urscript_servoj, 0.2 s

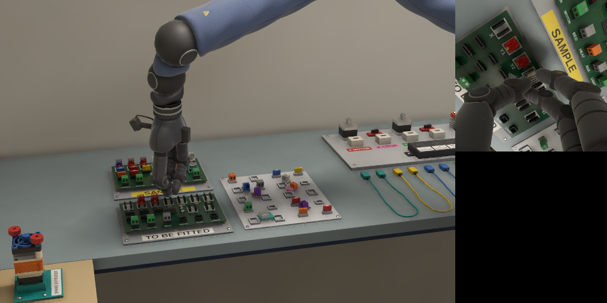R joints 115 5 -126 77 -66 25 -120, 909 12 55, 9 -9 -99, 17 -98 10, 0, tips 0 -11 176, 15 16 179, -15 -2 173. Torso joints 526. Base. Camera 6 1234 774, 48 -79 -39, -85 -52 -1
servoj([2.0139, 0.0922, -2.2017, 1.3460, -1.1538, 0.4382, -2.0959])
rq_move(255)
set_thumb([0.000, -0.011, 0.176])
set_index([0.015, 0.016, 0.179])
set_middle([-0.015, -0.002, 0.173])
set_torso([0.526])
set_base([0.000, 0.000, 0.0000])

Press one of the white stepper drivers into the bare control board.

servoj([2.0113, 0.0892, -2.2078, 1.3400, -1.1506, 0.4531, -2.1284])
set_thumb([0.000, 0.019, 0.158])
set_index([0.015, -0.016, 0.164])
set_middle([-0.015, -0.014, 0.165])
